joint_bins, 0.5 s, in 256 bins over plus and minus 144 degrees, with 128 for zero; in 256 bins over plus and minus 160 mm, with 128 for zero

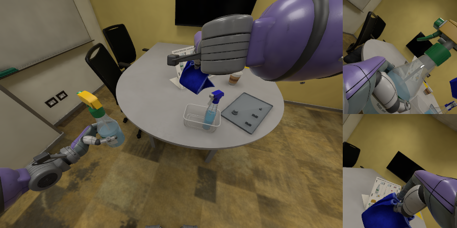R joints 133 39 -100 128 34 -90 97, 544 -87 417, 54 -7 -84, 84 -8 54, 2, tips 15 35 125, 21 52 126, 3 52 127, -12 47 122. L joints 6 81 -30 115 66 31 77, 415 235 202, 34 -93 -14, -94 -34 0, 61, tips 16 -11 124, 20 -88 127, 4 -86 125, -13 -88 121. Torso joints 455. Base. Head 0 48. Camera 155 0 589, 67 0 -74, 0 -100 0

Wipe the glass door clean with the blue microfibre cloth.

128 129 128 130 127 128 129 0 128 128 128 128 128 128 128 128 128 128 128 128 128 128 128 128 128 128 128 121 128 128 128 128 128 128 128 128 128 128 128 128 128 128 128 128 128 128
